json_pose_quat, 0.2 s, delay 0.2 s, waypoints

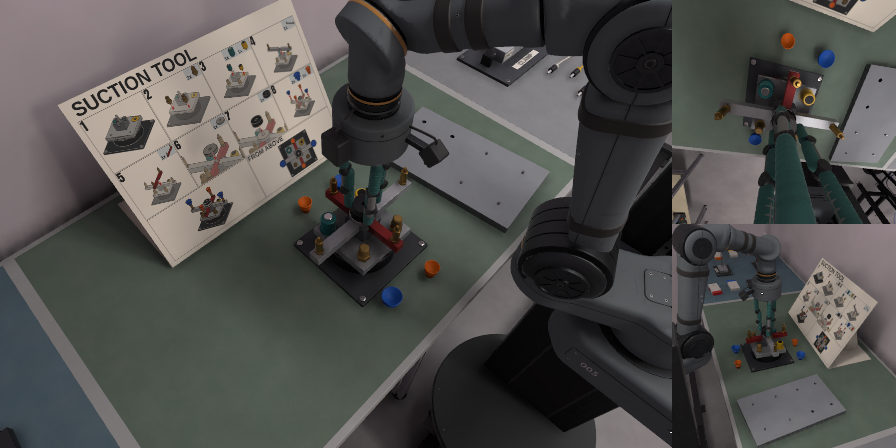R 216 -409 124, 0 0 -100, -56 -83 0, 35. Camera 550 -136 675, -41 -41 -82, -71 70 0
{"arm": {"position": [0.216, -0.409, 0.124], "rotation": [0.000, 0.956, -0.292, -0.001], "gripper": 0.035}}

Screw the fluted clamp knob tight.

{"arm": {"position": [0.216, -0.410, 0.124], "rotation": [0.002, 0.717, -0.697, 0.002], "gripper": 0.030}}
